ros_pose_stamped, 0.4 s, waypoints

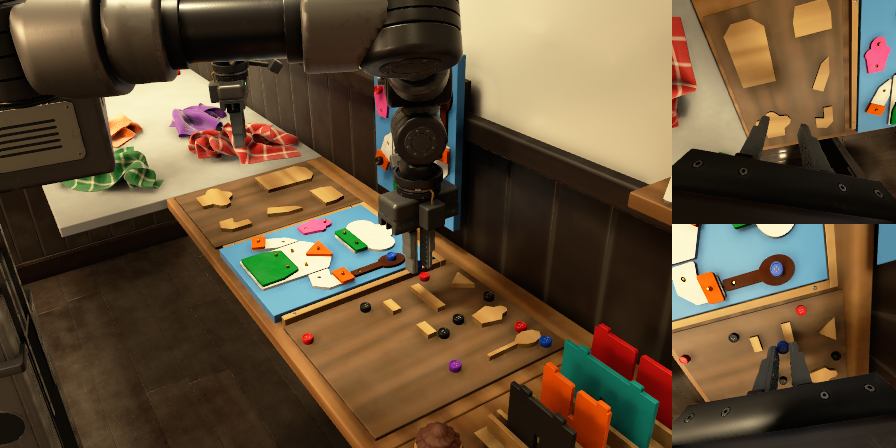R 530 -201 73, 0 0 -100, 99 14 0, 16. L 365 262 149, 0 0 -100, -28 -96 0, 41. Base. Camera 153 -964 607, 27 83 -48, 94 -34 -6
right_pose: {position: {x: 0.5296, y: -0.2008, z: 0.0728}, orientation: {x: 0.654, y: 0.756, z: -0.001, w: 0.002}}
right_gripper: {position: 0.0157}
left_pose: {position: {x: 0.3648, y: 0.2622, z: 0.1488}, orientation: {x: -0.990, y: 0.143, z: 0.001, w: 0.001}}
left_gripper: {position: 0.0406}
base: {forward: 0.0000, left: 0.0000, turn_left: 0.000}

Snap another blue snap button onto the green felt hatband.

right_pose: {position: {x: 0.5018, y: -0.0780, z: 0.0712}, orientation: {x: 0.654, y: 0.757, z: 0.000, w: 0.001}}
right_gripper: {position: 0.0000}
left_pose: {position: {x: 0.3650, y: 0.2622, z: 0.1487}, orientation: {x: -0.990, y: 0.143, z: 0.001, w: 0.001}}
base: {forward: -0.0001, left: 0.0000, turn_left: 0.000}
